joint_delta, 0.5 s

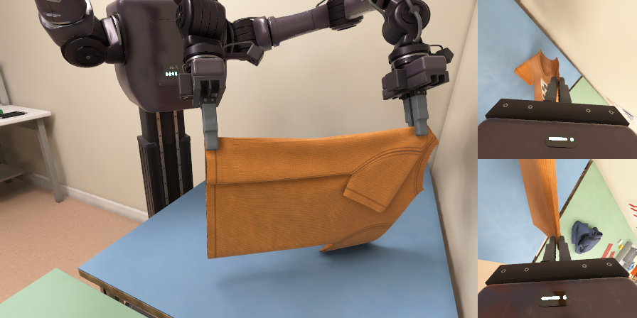R joints 138 20 -122 118 -69 9 111, 483 -108 280, 40 -16 -90, 84 -32 43, 6. L joints 114 51 -107 89 -67 7 20, 624 255 278, 40 -16 -90, 84 -32 43, 4. Torso joints 741. Base. Camera 887 -313 431, -78 50 -37, 54 84 0

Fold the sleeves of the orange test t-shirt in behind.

R497500495404515483349501 L527514513499486472555497 B500500500
